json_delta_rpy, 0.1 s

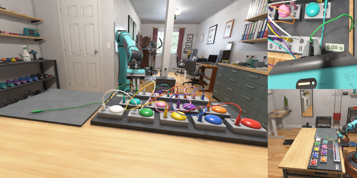R 442 258 71, 55 29 -78, 47 -88 0, 10. Base. Camera 1115 511 289, -89 -35 -29, -38 92 3

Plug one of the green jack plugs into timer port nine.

{"arm": {"position": {"x": 0.3, "y": 0.1, "z": -0.9}, "grip": 0.00}}
